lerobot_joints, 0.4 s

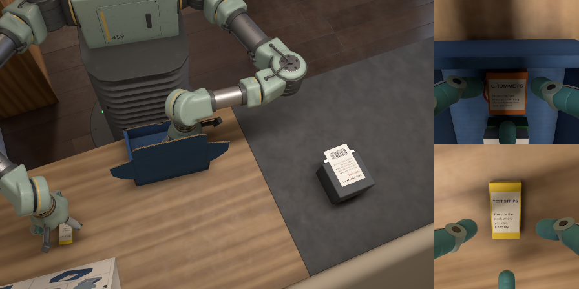R joints 108 38 -116 79 -101 94 -45, 577 -280 896, 0 0 -100, -60 -80 0, 64, tips 0 -40 146, 35 20 146, -34 20 146. L joints 93 28 -89 114 -123 112 81, 429 88 891, 0 0 -100, 85 52 0, 51, tips 0 35 146, 29 -17 146, -29 -15 146. Torso joints 276. Base. Camera 901 -4 2024, -37 15 -92, 23 97 6
{"right_j1.pos": 108.1, "right_j2.pos": 37.8, "right_j3.pos": -116.4, "right_j4.pos": 79.3, "right_j5.pos": -101.0, "right_j6.pos": 93.6, "right_j7.pos": -45.0, "right_grip.pos": 45, "right_thumb_x.pos": 0.0, "right_thumb_y.pos": -40.0, "right_thumb_z.pos": 146.2, "right_index_x.pos": 34.5, "right_index_y.pos": 20.0, "right_index_z.pos": 146.3, "right_middle_x.pos": -34.5, "right_middle_y.pos": 19.9, "right_middle_z.pos": 146.4, "left_j1.pos": 93.2, "left_j2.pos": 28.2, "left_j3.pos": -88.5, "left_j4.pos": 114.3, "left_j5.pos": -122.9, "left_j6.pos": 111.9, "left_j7.pos": 81.1, "left_grip.pos": 36, "left_thumb_x.pos": 0.0, "left_thumb_y.pos": 34.6, "left_thumb_z.pos": 146.3, "left_index_x.pos": 29.0, "left_index_y.pos": -16.7, "left_index_z.pos": 146.1, "left_middle_x.pos": -28.8, "left_middle_y.pos": -15.4, "left_middle_z.pos": 146.1, "t1.pos": 276.0, "forward.pos": 0.0, "left.pos": 0.0, "turn_left.pos": 0.0}

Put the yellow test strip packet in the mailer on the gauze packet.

{"right_j1.pos": 104.0, "right_j2.pos": 38.3, "right_j3.pos": -116.0, "right_j4.pos": 80.5, "right_j5.pos": -102.4, "right_j6.pos": 89.1, "right_j7.pos": -42.2, "right_grip.pos": 46, "right_thumb_x.pos": 0.0, "right_thumb_y.pos": -41.0, "right_thumb_z.pos": 146.2, "right_index_x.pos": 35.5, "right_index_y.pos": 20.0, "right_index_z.pos": 146.3, "right_middle_x.pos": -35.5, "right_middle_y.pos": 20.9, "right_middle_z.pos": 146.3, "left_j1.pos": 102.6, "left_j2.pos": 32.4, "left_j3.pos": -86.4, "left_j4.pos": 113.8, "left_j5.pos": -115.5, "left_j6.pos": 117.1, "left_j7.pos": 69.6, "left_grip.pos": 44, "left_thumb_x.pos": 0.0, "left_thumb_y.pos": 39.8, "left_thumb_z.pos": 146.2, "left_index_x.pos": 33.7, "left_index_y.pos": -19.8, "left_index_z.pos": 146.1, "left_middle_x.pos": -34.2, "left_middle_y.pos": -18.7, "left_middle_z.pos": 146.0, "t1.pos": 276.0, "forward.pos": 0.1, "left.pos": 0.0, "turn_left.pos": 0.0}
